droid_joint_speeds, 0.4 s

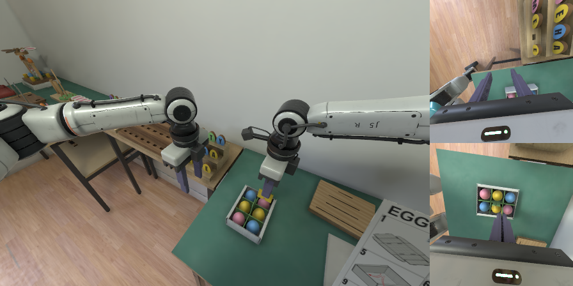R joints 106 22 -114 96 -77 72 1, 460 -85 135, 0 -1 -100, 92 -38 1, 3. L joints 86 37 -87 104 87 -92 -45, 448 145 147, 0 0 -100, 93 -37 0, 54. Torso joints 389. Base. Camera 153 16 568, 75 14 -65, 19 -98 0

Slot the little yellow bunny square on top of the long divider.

[-0.01, -0.13, 0.04, 0.00, 0.01, -0.01, 0.12, 0.96, -0.01, 0.00, 0.00, 0.00, -0.01, 0.01, 0.00, 0.58, 0.003, 0.000, 0.000, 0.000]
